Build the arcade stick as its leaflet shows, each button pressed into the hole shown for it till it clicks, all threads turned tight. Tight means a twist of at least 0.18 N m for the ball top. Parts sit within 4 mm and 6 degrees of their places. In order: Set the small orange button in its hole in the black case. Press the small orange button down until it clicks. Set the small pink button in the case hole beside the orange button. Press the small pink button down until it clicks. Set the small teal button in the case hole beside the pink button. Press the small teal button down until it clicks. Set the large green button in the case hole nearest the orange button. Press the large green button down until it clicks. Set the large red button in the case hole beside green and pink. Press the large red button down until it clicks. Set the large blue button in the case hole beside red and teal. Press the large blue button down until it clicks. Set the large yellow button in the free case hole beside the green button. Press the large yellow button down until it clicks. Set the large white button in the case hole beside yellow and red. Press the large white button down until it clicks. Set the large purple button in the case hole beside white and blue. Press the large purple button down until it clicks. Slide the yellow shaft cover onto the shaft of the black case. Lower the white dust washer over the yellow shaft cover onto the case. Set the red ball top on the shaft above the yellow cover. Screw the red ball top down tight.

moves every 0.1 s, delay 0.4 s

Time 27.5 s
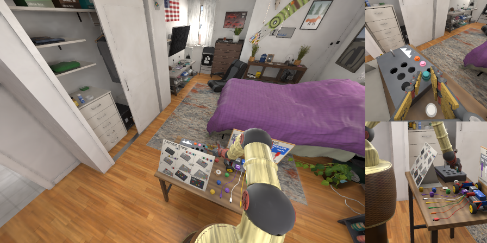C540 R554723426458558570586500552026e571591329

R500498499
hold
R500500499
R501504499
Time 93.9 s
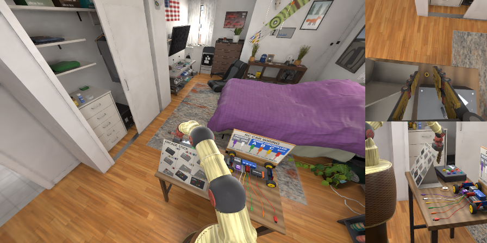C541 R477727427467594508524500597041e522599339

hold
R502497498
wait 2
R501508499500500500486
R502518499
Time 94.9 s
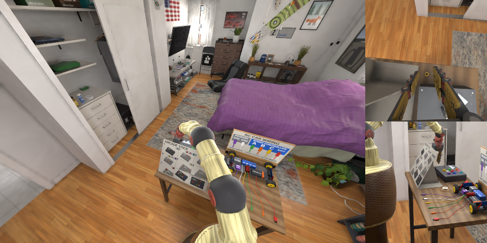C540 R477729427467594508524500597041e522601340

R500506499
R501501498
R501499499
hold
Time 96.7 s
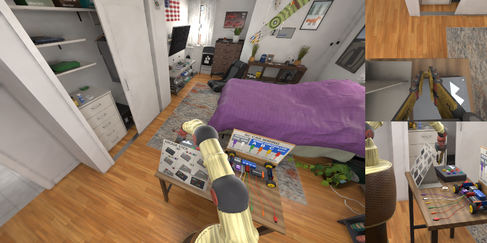C541 R489722432469594515541499591013e529592338

R517498497500503500497
R509500497
hold
hold
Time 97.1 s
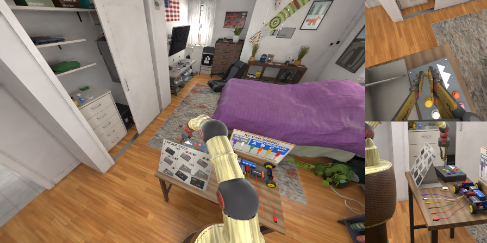C540 R502713432473594522564500577013e534583334

hold
R501498499
R501499499500500500497
R501501499500500500497
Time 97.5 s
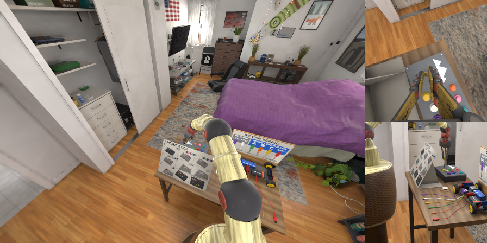C541 R505714431474594522564500577013e535583334

R500503499500500500497
R500504498500500500497
R501504498500500500497
R501504498501500500497
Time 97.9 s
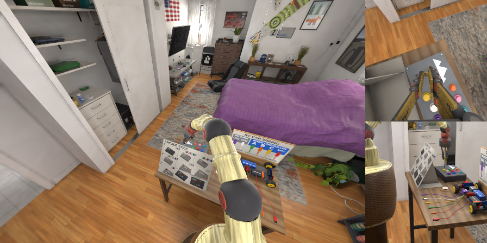C541 R505714431474594522564500577013e535583334

R501504498501500500497
R501504498500500500497
R501504499500500500497
R501504500500500500497
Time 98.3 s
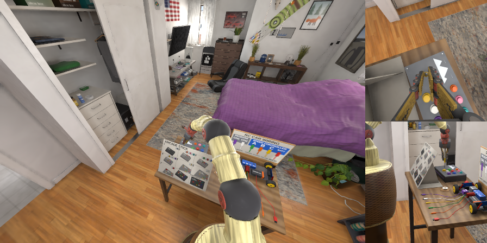C541 R505717431474594522564500577013e535585334

R501503500500500501497
R501503499
R501504499
R501504499
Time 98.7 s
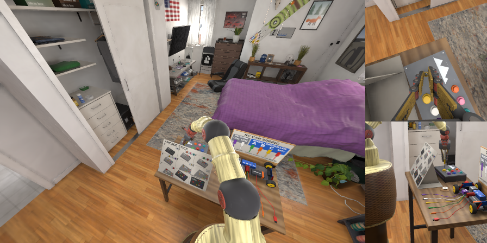C541 R505719431474594522564500577013e535586335

R501504499
R501504499
R501504499
R501504499501500500497
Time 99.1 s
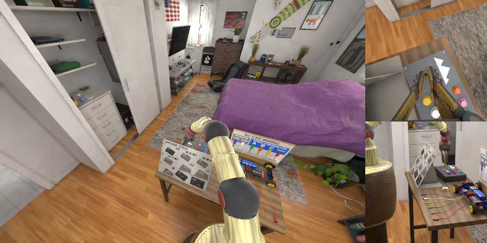C541 R505721431474594522564500577013e535587336

R501504499501500500497
R501504499
R501504499
R501504499500500500497
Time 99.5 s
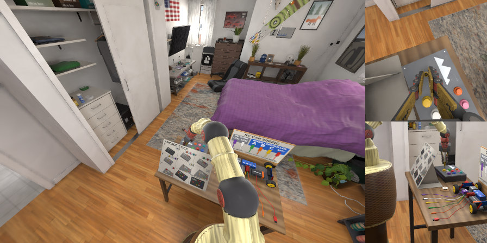C541 R505724431474594522564500577013e535589337

R501504499500500500497
R501503499500500500497
R501501499500500500497
hold
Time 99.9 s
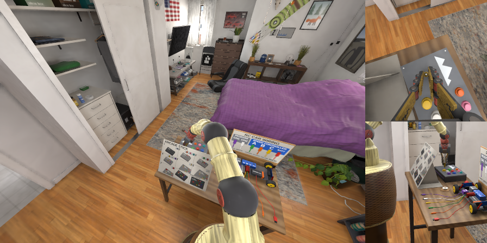C541 R505727431474594522564500577013e535591337

hold
R501500499500500500513
hold
hold
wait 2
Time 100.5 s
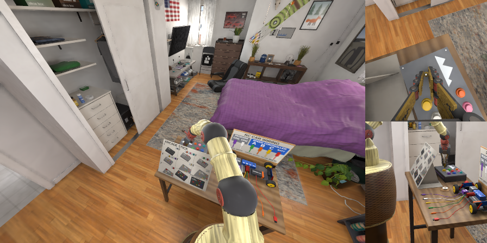C540 R505728431474594522564500577013e535592338

hold
R502495498
R503487497
R508479495500501499540
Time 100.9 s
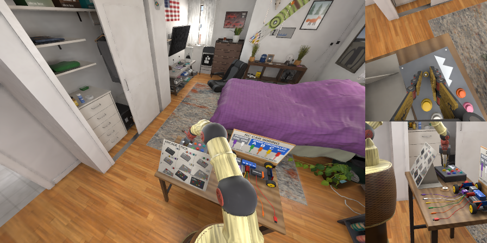C541 R505728431474594522564500577026e535592338

R520474489499503498500
R532477483497505498500
R542487480495507497500
R548498478494509496500
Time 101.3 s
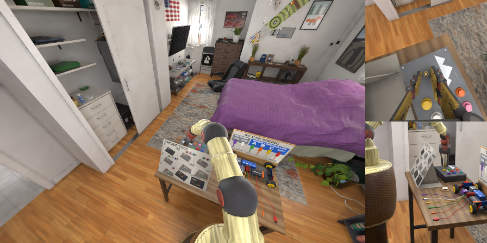C541 R505725430474594522564500577026e535588336

R550504477493509496500
R550504477493509496500
R549504476493509495500
R549503475494509495500
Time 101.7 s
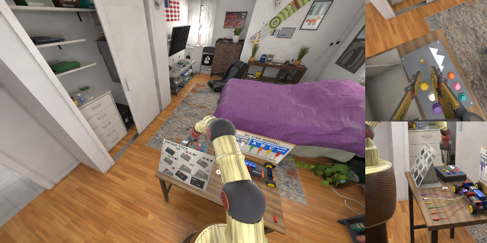C540 R519718424479596520570501571035e541580332

R550503475494510495500
R550505474493510494500
R548505473492511494500
R546506471492511494500
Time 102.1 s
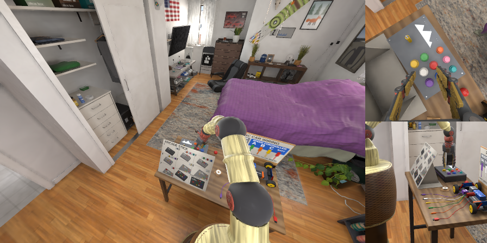C541 R539720415487598513579502561066e549577330

R544507468494509495500
R539510464496506496500
R530514459
R520517456
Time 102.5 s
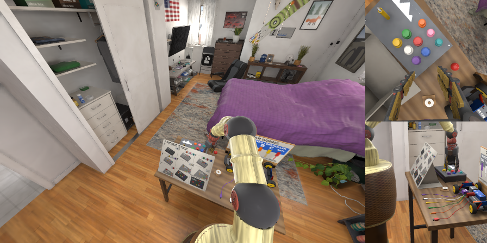C540 R559723404496600505588501548066e557576329

R509519457
R502519463
R499517474
R498511485
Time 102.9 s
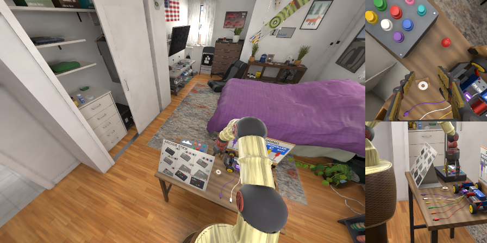C540 R572727391500600501591500542066e562575326

R499505493
hold
hold
hold
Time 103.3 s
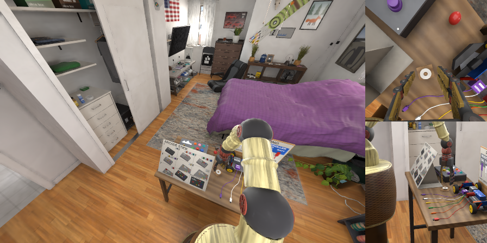C540 R575736376500600501591500542066e565575325

hold
R499498500
hold
R499498500
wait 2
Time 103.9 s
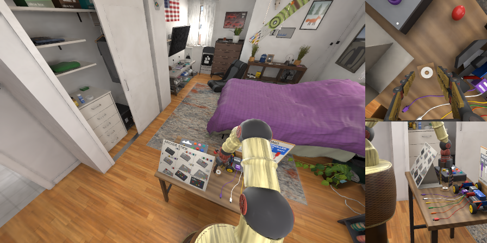C540 R574737375500600500591500542066e564576325

R502505496500500500487
R504511494
R504514494
R503511497
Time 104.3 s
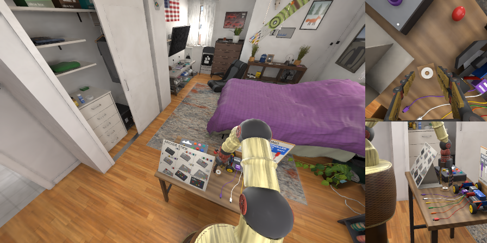C540 R574737375500600500591500542066e564576325

R501507498500500500469
hold
hold
hold
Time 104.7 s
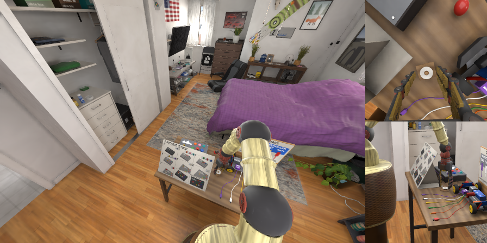C540 R575742374500600500591500542056e566579326

hold
R500499499500500500493
R500499499500500500504
hold
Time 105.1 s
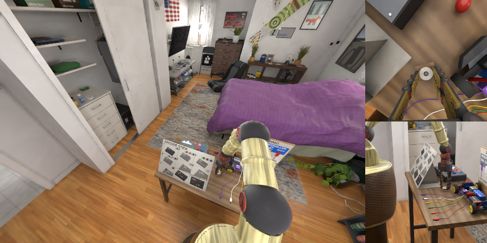C540 R575743374500600500591500542038e566580327

R500493500
R500485501
R499472504
R498460507
R497452512
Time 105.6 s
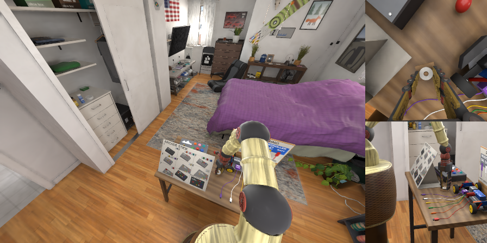C540 R575742374500600500591500542038e566579326

R496451518
R494459527499499500500
R491472539500498500500
R482486543500497500500
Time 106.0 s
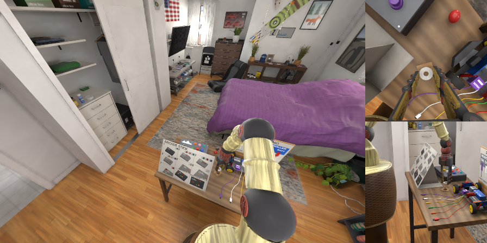C540 R575728377500600501591499542038e564570321

R471494541500497500500
R462497536500497500500
R458498531501496501500
R455498527501496501500
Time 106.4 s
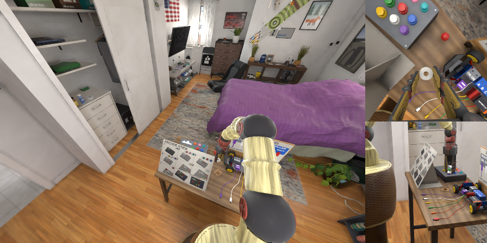C540 R571715392500600500590500544038e560568323

R454498525501496501500
R453498525501496500500
R453499524501496501500
R453499523501496501500
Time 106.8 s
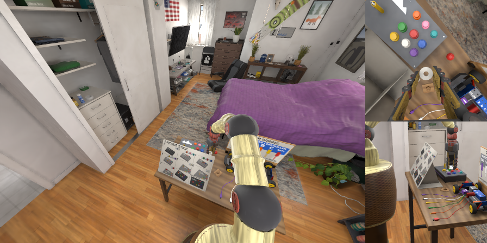C541 R554715405500600499587500549038e551574328

R454498523501496501500
R453499522500496501500
R453501522500496501500
R455504521501496500500
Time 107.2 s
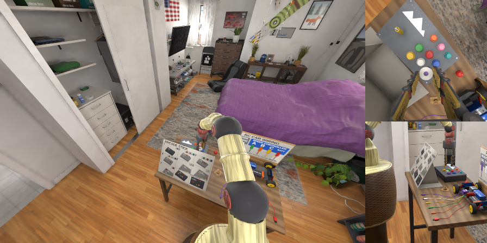C541 R534715416501600500584500554038e541580333

R459505520
R467505515501499501500
R478505510
R489504505
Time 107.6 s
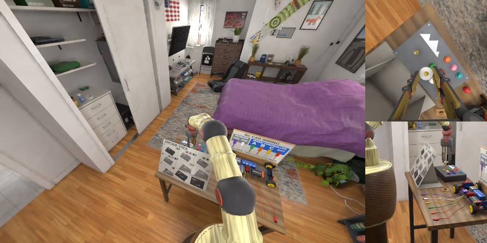C541 R514716426501600499581500558038e530590338

R496500502
hold
R501498498
hold
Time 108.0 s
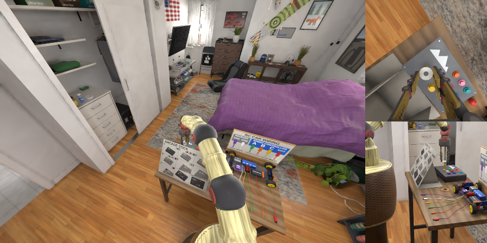C541 R504719431500600500581500559038e525598341

hold
hold
R502498498
hold
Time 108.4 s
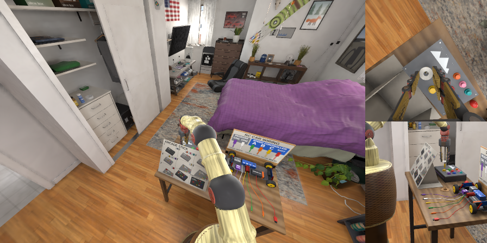C541 R504719431500600500581500559038e525598341

hold
hold
R503502498504500502500
R505506497507500505500
R505507496509500507500
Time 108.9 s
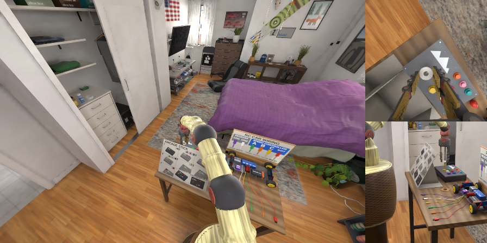C541 R504719431500600500581500559038e525598341

R504505497509500507500
R503504497507500505500
R502503498504500503500
R501501499502500502500
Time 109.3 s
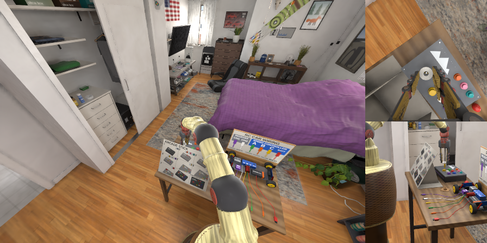C541 R505722430496600506581500559038e527595340

R500501500
R500500500
R499500500
R499500501499500499500
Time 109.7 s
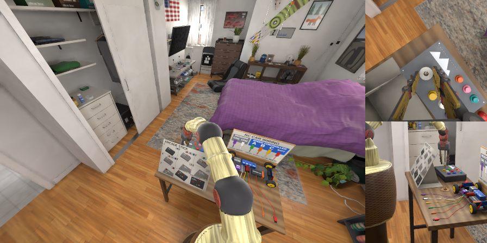C541 R505724430489598515581500559038e529591338

R499501500497500497500
R500500500493500495500
R500498500491500493500
R500499500491500494500
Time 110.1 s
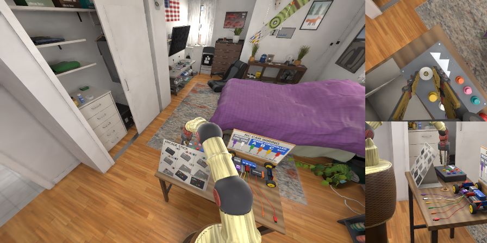C540 R505725431489598515581500559038e529592338

R500499499493500495500
hold
hold
hold
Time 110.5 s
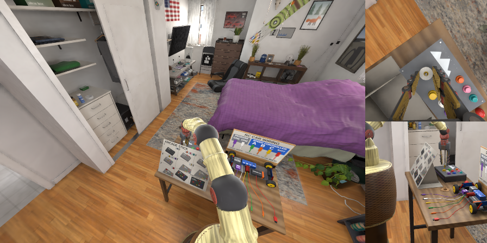C541 R504725431497600503581500559038e526599341

hold
hold
R501501499
R501504499
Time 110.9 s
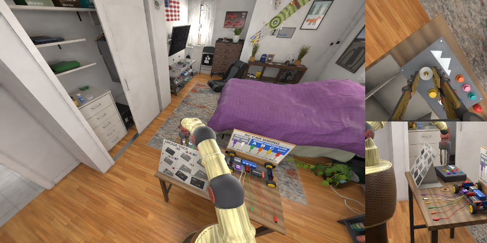C541 R504725431500600500581500559038e525601342

R501507499
R501508499
R501506499
R501505499
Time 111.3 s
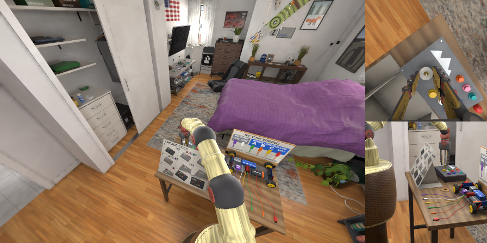C541 R504726431500600500581500559038e525602343

R501503498
R501502498
hold
hold
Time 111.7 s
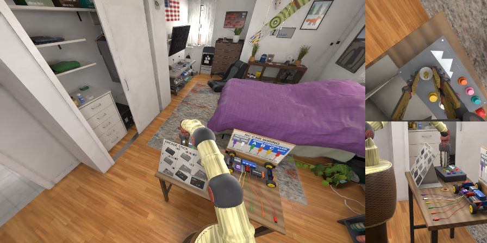C541 R504730431500600500581500559038e525604343

hold
R501498499500500499514
hold
R501498499500500500500
hold
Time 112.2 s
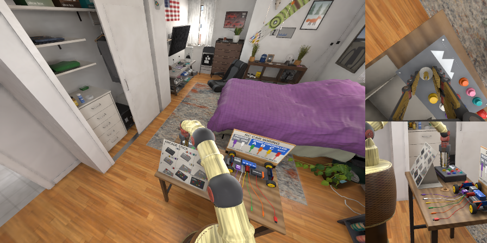C541 R504731431500600500581500559038e525605343

hold
hold
R500498498
hold
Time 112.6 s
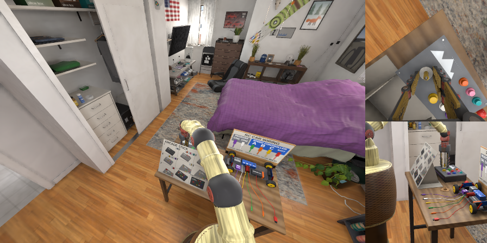C541 R505731431500600500581500559046e525605344

R501493498
R501484499
R503471499500500500510
R507460498
